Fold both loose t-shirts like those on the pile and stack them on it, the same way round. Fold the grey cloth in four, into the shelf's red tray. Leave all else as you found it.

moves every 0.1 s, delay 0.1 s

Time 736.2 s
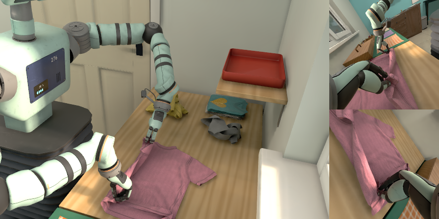C531 R466671400463593503592538491000t513538603i518548605m503545604e413609343 L491656454471596501503500600000t515462602i520451605m503454604e488581540

R502501499500500502500 L520511494500502505500
R501501500500500502500 L518513494500503505500
R501501500500500503500 L516514495500503504500
R502501500500500503500 L514515496500502504500e498526481
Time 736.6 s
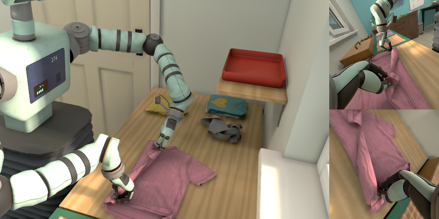C531 R467672400459591504591541492000t513538603i518548605m503545604e414609344 L499662451463593503507500600000t515462602i520451605m503454604e489592534

R502501500500501502500 L511517497501502504500e496529481
R501501500500500502500 L508518498501503504500e495528479
R501502499500500503500 L505518498500503505500e494527479
R502501499501500503500 L502516499500502504500e494523480
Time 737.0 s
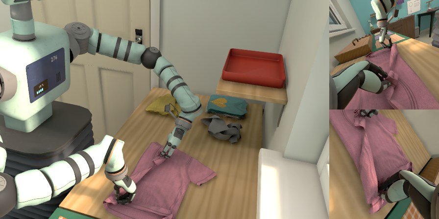C531 R468673399455589504589545491000t513538603i518548605m503545604e416609345 L504670450456590505512500599000t515462602i520451605m503454604e488603525

R501500500 L500510500501501502500e496513487
hold
hold
hold
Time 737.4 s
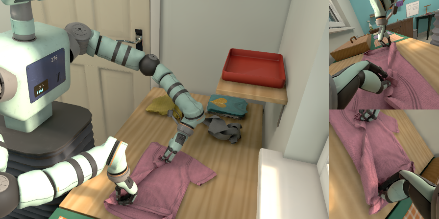C531 R468674399453588505588547492000t513538603i518548605m503545604e417609346 L505674449453588506513500599000t515462602i520451605m503454604e486609521

hold
hold
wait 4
L495495502500500499500
L490492504499500498500
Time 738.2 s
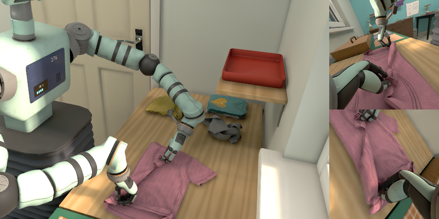C531 R468674399453588505588547492000t513538603i518548605m503545604e417609346 L504674449454588506513500599000t515462602i520451605m503454604e486609521

L489491504499500497500e499501515
L489491504499500497500e498502514
L489491504500500497500e499498512
L490493504500500497500
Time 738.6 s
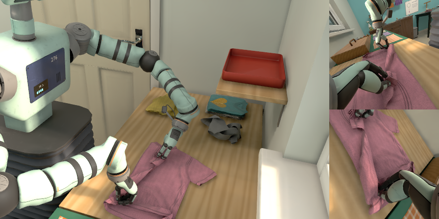C531 R468674399453588505588547492000t513538603i518548605m503545604e417609346 L500670451458591505513500599000t515462602i520451605m503454604e486608528

L493500502
L497507501
L498509500
L498509500
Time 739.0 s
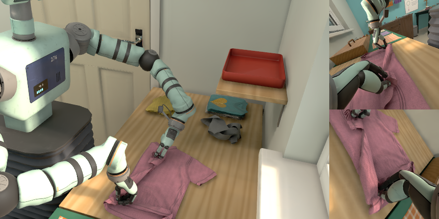C531 R468674399453588505588547492000t513538603i518548605m503545604e417609346 L498672452460591505513500599000t515462602i520451605m503454604e485608531

L499505501
L499500501
hold
hold
R500499500499501499500
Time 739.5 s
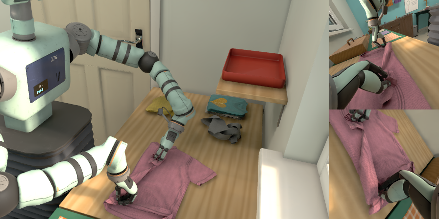C531 R468674399453588505588547492000t513538603i518548605m503545604e417609346 L498674452460591505513500599000t515462602i520451605m504454604e485610530

R501498499t500506498i499493498m500499500 L500499500t500486493i497514494m500504498
R501498500500501499500t500498500i500498499m500502501 L501499500t499497499i497506498m500499500
R501498500500502498500t499492501i500501500m500504501 Lt498507501i498500499m500496501
R501498500500502498500t500488501i500506500m500508501 L500498500t498514502i499495500m500491501
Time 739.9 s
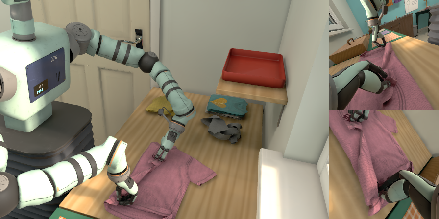C531 R469674399455589505588546490000t513537603i518548605m503546604e417609346 L498674452460591505513500599000t514463603i519450606m503454604e485610530

R501498499500501498500t500491502i500504501m500504501 L500498500t498511502i499498500m500495501
R503498499499501497500t500491501i500506501m500506501 L503498499499500497500t499512501i500494500m500493501
R505497498499500496500t500496500i500503500m500502500 L507498497499500494500t500504500i500498500m500497500
R506497498500500496500t500496500i500504500m500504500 L508499497499500493500t500504500i500496500m500496500
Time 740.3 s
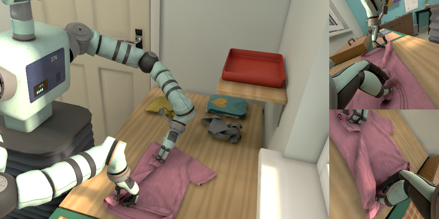C531 R471674398458591505590542488015t513525605i518553606m503553606e416610346 L500674451463593505513500599017t513476604i518446605m503446605e485610530

R506497498500500495500t500499500i500501500m500501500 L508499497499500493500
R506497498499500495500t500497500i500503500m500504500 L508499497499500493500t500502500i500497500m500497500
R506497498499500495500t500498500m500502500 L508498497499500493500t500502500i500498500
R509495497499500494500t500497500i500503500m500503500 L511496497499498491500
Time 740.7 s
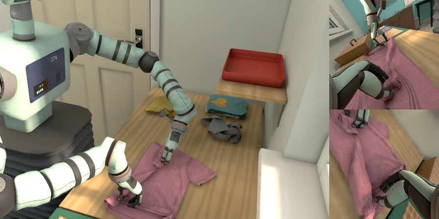C531 R474673397465594505593535488021t513523604i518556606m503556605e416610345 L504674449473596504513500599022t513478604i518443605m503443605e485609529

R511492496499500492500 L515494496499495490500t500502500i500499500m500499500
R512491496499500491500 L516493495499494489500i500499500
R513491496498500491500m500501500 L516493494499494489500
R512489497498502492500 L515491493499490492500e504489498
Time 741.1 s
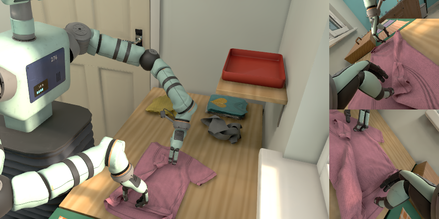C531 R480670395476597503596524487025t512521604i518558606m503558605e415610345 L512673447488599501506500600025t512480604i518442605m503442605e486607530

R511488497499504494500 L515488493500486496500m500499500
R511487497499505495500 L515487493500485497500
R512487497498505494500 L514487492500484498500
R511488497498504494500 L514487492500484498500
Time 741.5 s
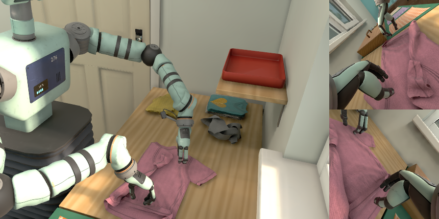C531 R486666394486599503597514481025t512520605i518558606m503559605e416609345 L519668444494600499485500599026t512480604i518442605m503441605e488601529

R511488497499504495500 L514487492501485497500t500501500i500499500
R511487497499504495500 L514487492501485497500
R511487497499505494500 L514488492500484498500
R511487497499505494500 L515487492500484498500
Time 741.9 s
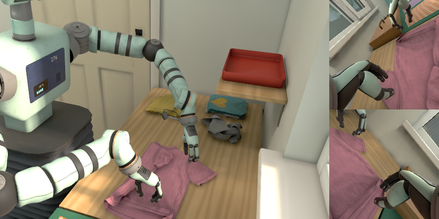C531 R492661392494600501597506475025t512520605i518558606m503559605e417608346 L526663440498600499462500592027t512481604i518441605m503441605e490595525

R510488498498504495500 L514487493501485497500
R506492499 L507492496501491498500
L501496498
L499498500
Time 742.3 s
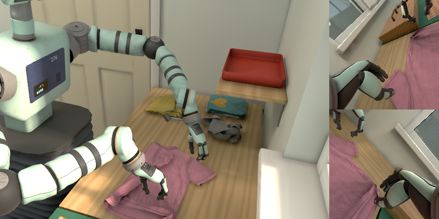C531 R496657391500600500595500470025t512520605i518558606m503559605e419608346 L532660437500600500447500585027t512481604i518441605m503441605e490591521

hold
hold
hold
L498499501
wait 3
R497502503t500496500i500504500m500503500 L488501495500503500500e500499496
R495506505t500498500i500502500m500502500 L478504490500507500500
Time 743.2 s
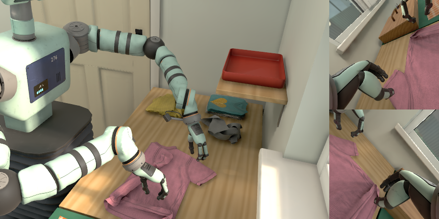C531 R496657391500600500595500470025t512520605i518558606m503559605e419608346 L531660437500600500447500585027t512481604i518441605m503441605e490591521

R494508506t500494500i500506500m500506500 L476505488500509500500
R493508506t500498500i500501500m500502500 L475505487500509500500
R493507506t500493500i500506500m500506500 L475505487500509500500
R494507506t500498500i500501500m500501500 L476505487500509500500
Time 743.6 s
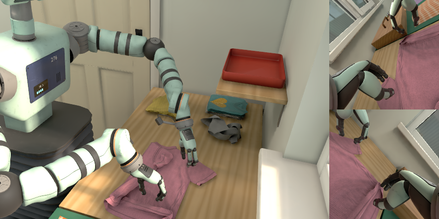C531 R493661393500600500595500470034t512516605i518563606m503563605e418611347 L522662432500600500458500591027t512481604i518441605m503441605e490592518

R494507506t500493500i500507500m500506500 L476505487500509500500
R494507506t500499500i500501500m500501500 L475505487500509500500
R494507506t500494500i500507500m500506500 L476505487499509500500
R494508505t501493500i500507500m500507500 L476506488499508500500
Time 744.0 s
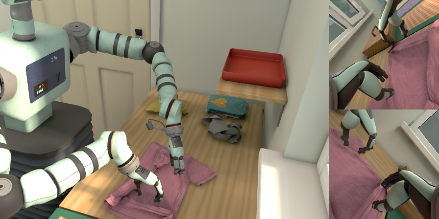C531 R491665396500600500595500470044t512511605i518567606m503567606e417613348 L511665426501600500471500596027t512481604i518441605m503441605e490594515

R494510504 L481508490500505500500
R494512505 L485511492
R495512504t500498500 L488512493
R495511504 L489512494
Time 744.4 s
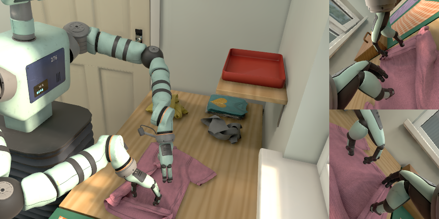C531 R489670398500600500595500470056t513505605i518574606m503574606e416617349 L503670420500600500479500598027t512481604i518441605m503441605e489598511

R496509503 L492510497
R498507501 L496508500
R499507501 L499507501
R500506501 L500507501
